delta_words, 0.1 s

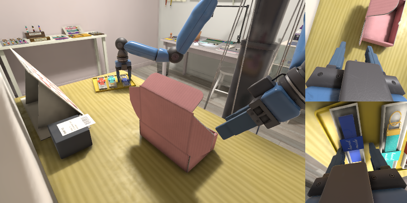R -178 449 1031, 0 100 0, -95 0 -31, 62. L 167 228 285, -53 79 30, 64 14 75, 50. Base. Camera 467, 1 51 86, 100 -2 0

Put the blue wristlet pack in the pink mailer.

R right 0 close 19 L right 0 B500500500
